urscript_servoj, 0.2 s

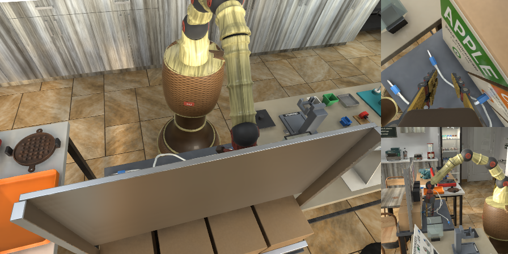R joints -18 35 24 74 13 42 -69, 688 258 73, 4 17 -98, 98 -22 1, 40. Torso joints 211. Base. Camera 1098 70 876, -62 -4 -78, -10 99 4
servoj([-0.3146, 0.6186, 0.4145, 1.2906, 0.2238, 0.7290, -1.1982])
rq_move(179)
set_torso([0.211])
set_base([0.000, 0.000, 0.0000])

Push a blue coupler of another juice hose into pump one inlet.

servoj([-0.3445, 0.6433, 0.4171, 1.2639, 0.2468, 0.7635, -1.4129])
set_base([0.000, 0.000, 0.0001])
